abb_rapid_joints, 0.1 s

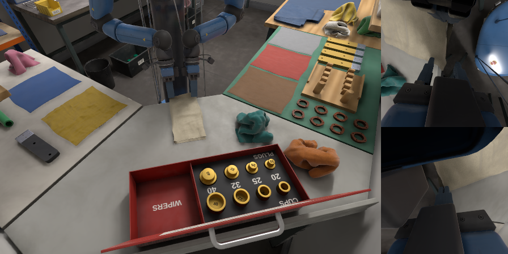R joints -41 -31 126 -16 -80 -38, 288 -115 23, 37 -3 -93, 91 -18 37, 2. L joints -59 -19 115 -19 -77 -41, 299 -14 14, 44 -11 -89, -87 17 -45, 50. Torso joints 687. Base. Camera 969 -246 625, -61 19 -77, 33 95 -2
T_ROB_R: MoveAbsJ [-41.1,-30.8,125.6,-15.9,-79.7,-37.6], vmax, fine, tool0;
T_ROB_R: g_MoveTo 1.8;
T_ROB_L: MoveAbsJ [-59.4,-19.0,115.1,-19.1,-76.9,-40.9], vmax, fine, tool0;
T_ROB_L: g_MoveTo 50.1;
Set_torso [686.8];
Set_base [0.0,0.0,0.0];

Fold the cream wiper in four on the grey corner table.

T_ROB_R: MoveAbsJ [-41.1,-30.9,125.6,-16.0,-79.6,-37.5], vmax, fine, tool0;
T_ROB_R: g_MoveTo 0.0;
T_ROB_L: MoveAbsJ [-59.3,-19.0,114.3,-19.2,-76.2,-40.7], vmax, fine, tool0;
